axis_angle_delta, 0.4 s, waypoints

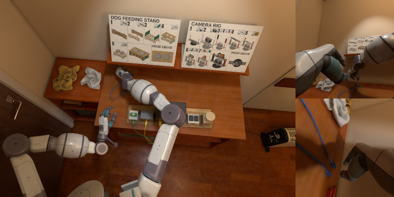R 1008 -389 831, 47 -55 -69, 77 64 1, 11, tips 21 36 153, 23 81 155, 9 54 93. L 661 -203 967, 67 -62 -41, -61 -14 -78, 17, tips 21 -32 153, 23 -84 155, 9 -54 93. Base. Camera 208 -285 2181, 36 -13 -93, -32 -95 1

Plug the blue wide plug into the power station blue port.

right position: 1.6 -0.5 -3.9; rotation: -0.07 0.51 0.86 0.2; gripper: 1.2; thumb: 0.0 0.0 0.0; index: 0.0 0.0 0.0; middle: 0.0 0.0 0.0
left gripper: 1.8; thumb: 0.0 0.0 0.0; index: 0.0 -0.1 0.0; middle: 0.0 0.0 0.0
base: 0.0 0.0 0.0
